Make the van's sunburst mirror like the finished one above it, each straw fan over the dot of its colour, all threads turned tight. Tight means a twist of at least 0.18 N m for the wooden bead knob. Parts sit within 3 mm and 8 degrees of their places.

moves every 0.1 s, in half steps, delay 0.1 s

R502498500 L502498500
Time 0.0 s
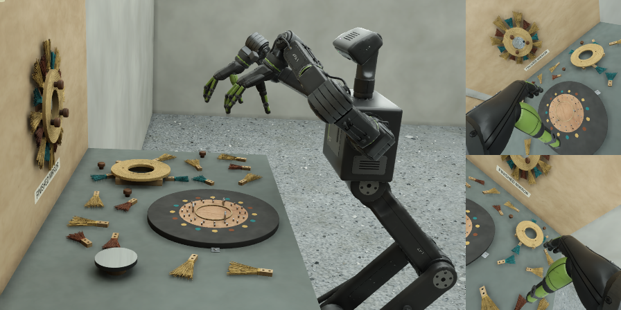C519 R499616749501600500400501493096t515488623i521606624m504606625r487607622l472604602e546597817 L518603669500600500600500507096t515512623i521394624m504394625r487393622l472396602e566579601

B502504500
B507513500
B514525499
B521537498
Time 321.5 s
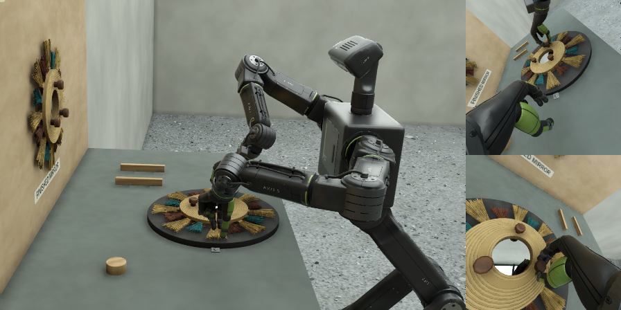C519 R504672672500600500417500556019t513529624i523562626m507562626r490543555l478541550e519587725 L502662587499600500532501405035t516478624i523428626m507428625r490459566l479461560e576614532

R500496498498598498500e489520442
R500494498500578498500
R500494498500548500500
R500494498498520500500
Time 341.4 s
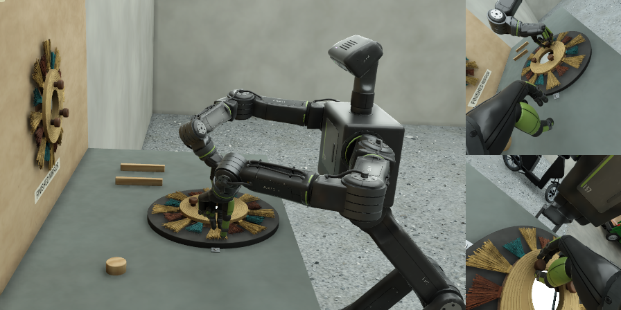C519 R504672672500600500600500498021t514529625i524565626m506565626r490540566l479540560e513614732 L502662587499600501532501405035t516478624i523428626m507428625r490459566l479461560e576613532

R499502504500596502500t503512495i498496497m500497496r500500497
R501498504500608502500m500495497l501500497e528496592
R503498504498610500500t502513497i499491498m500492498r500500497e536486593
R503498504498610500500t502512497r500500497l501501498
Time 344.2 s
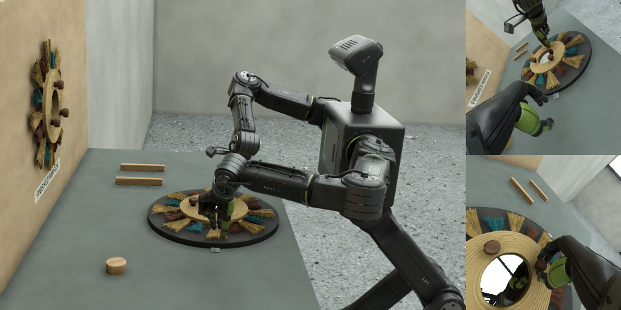C519 R504672672500600500463500593019t513530623i524564625m506564625r490543556l478542551e515597717 L502662587499600500532501405035t516478624i523428626m507428625r490459566l479461560e576613532

hold
R502498502500500500500
hold
hold
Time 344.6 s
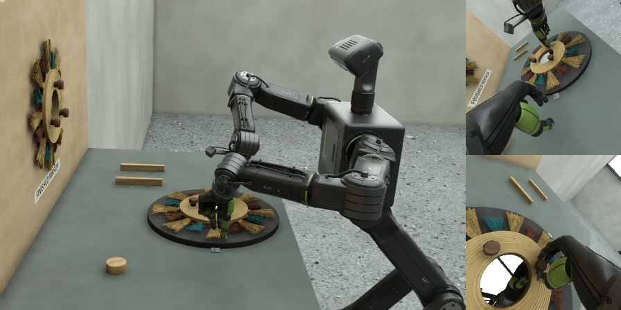C519 R504672672499600500463499593019t514530623i523565625m505564625r490543556l478542551e515597717 L502662587499600500532501405035t516478624i523428626m507428625r490459566l479461560e576613532

hold
R500498500500498498500t505512496i499494498m500496498
R500498500500492498500t502505499i500497499m500498499
R500498500500480498500t500499500i500501500m500501500
R500498500498464500500t500497500i500503500m500503500
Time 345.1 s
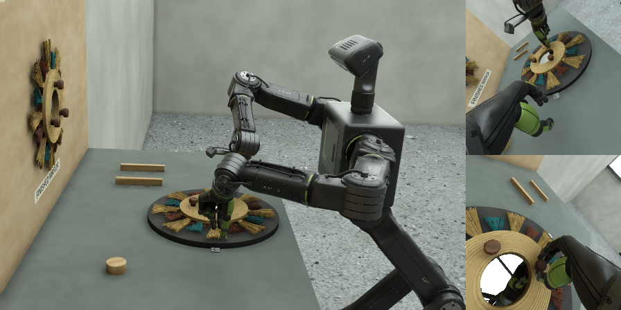C519 R504672672500600501459499591020t514530623i524565625m505564624r490543556l478542551e515596718 L502662587499600500532501405035t516478624i523428626m507428625r490459566l479461560e576613532

R502498500500434500500t500495500i500505500m500505500
R504498502500406498500i500504500e510476550
R503498504500392498500
R503498504502390500500t500498500i500501500m500502500r500499504l500499501
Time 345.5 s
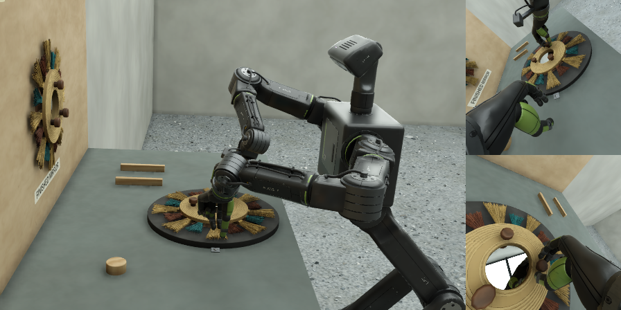C519 R504672671501600500417501556029t514525623i524570625m505569625r490543556l478542551e517592728 L502662587499600501532501405035t516478624i523428626m507428625r490459566l479461560e576613532

R503498504502390500500l501498505e524494596
R501498504500390500500t501498501m501501501r500498507l500498504e535494605
R501498504500390500500m501501501l501499506
R501498504500394500500i500501501r500501503e543502592
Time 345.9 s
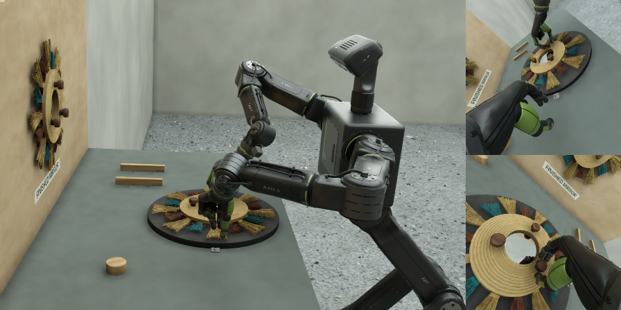C519 R505673672501600501403501477033t514523624i524570625m506571625r490541562l478540555e524592750 L502662587499600500532501405035t516478624i523428626m507428625r490459566l479461560e576614532

R499498504500408500500i500501500r500500502l501499504
R499498504498422500500r500500502l500500502e528484532
R500498502498430498500r500499502e522458505
R498496502500440500500l500500501
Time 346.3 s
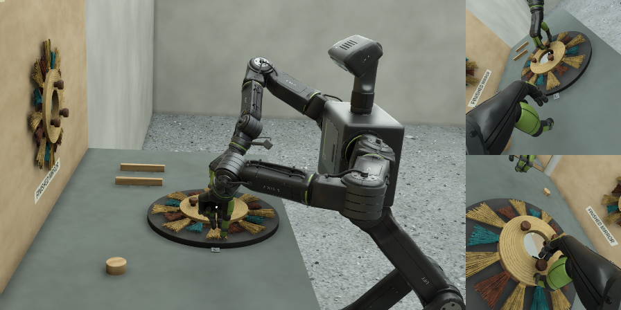C519 R505673672501600501437501422034t515522624i524571625m506571626r490541565l478539559e530587758 L502662587499600500532501405035t516478624i523428626m507428625r490459566l479461560e576613532

R496496501500450502500e505482493
R498498502500456500500e496528516
R500498502498456500500e492564533
R502498502500454500500
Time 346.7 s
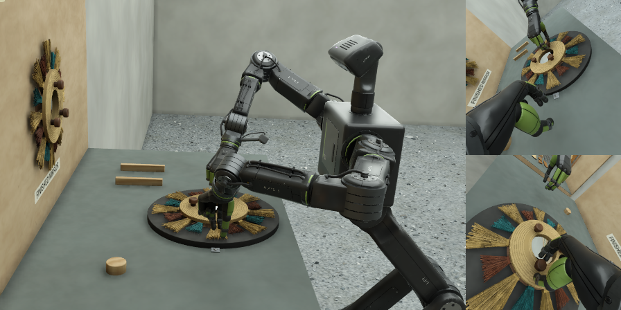C519 R504673672500600501469501405034t515522624i524571625m506571626r490540566l478539560e530591760 L502662587499600501532501405035t516478624i523428626m507428625r490459566l479461560e576614532

R502498502500446500500
R502498500500434500500
R502498500500426500500
R502498500500412500500e466550463
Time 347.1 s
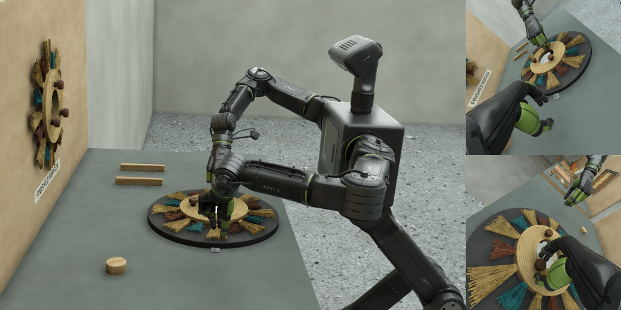C519 R504673672500600501512501401034t515522624i524571625m506571626r490540566l478539560e526605761 L502662587499600500532501405035t516478624i523428626m507428625r490459566l479461560e576614532

R502498500500398500500
R502498500500392500500e456526420
R502500500500390500500
R502498500500388500500e464510403
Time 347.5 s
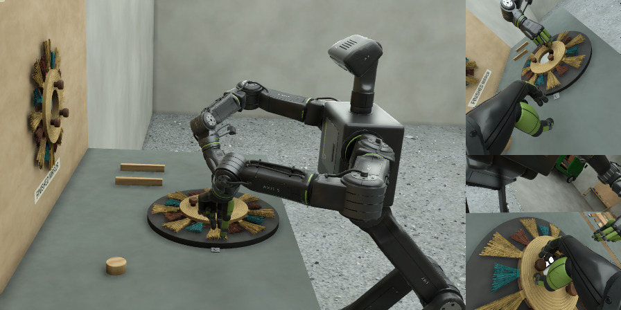C519 R504672672500600500576500435034t515522624i524571625m506571626r490540566l478539560e518612746 L502662587499600500532501405035t516478624i523428626m507428625r490459566l479461560e576614532

R502498500502390500500
R502500502502406502500e481498417
R500500502502426502500
R499498504502454502500
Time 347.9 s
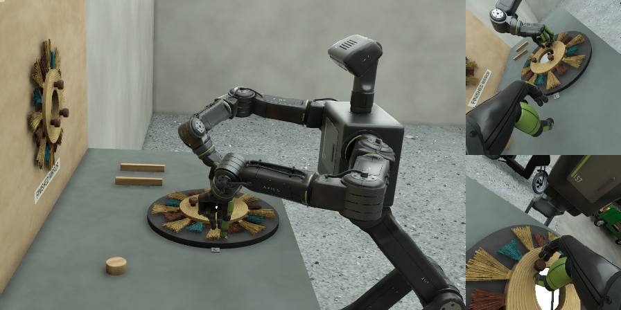C519 R504673672501600499600499503034t515522624i524571625m506571626r490540566l478539560e513612729 L502662587499600500532501405035t516478624i523428626m507428625r490459566l479461560e576613532

hold
hold
R502498502
Rt500504500i500497500m500496500
